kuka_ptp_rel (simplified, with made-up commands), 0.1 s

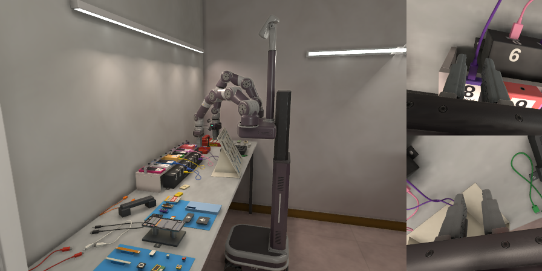R joints 0 23 34 110 0 13 -157, 367 -188 968, -1 0 -100, -38 -92 0, 25. L joints -34 57 26 53 1 44 34, 480 -98 921, -1 0 -100, 0 100 0, 25. Torso joints 824. Base. Camera -148 1814 1408, 29 -94 -20, -96 -29 -1

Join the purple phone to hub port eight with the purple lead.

L: PTP_REL {A1 0.06, A2 -0.16, A3 0.01, A4 0.10, A5 0.01, A6 0.08, A7 0.18}
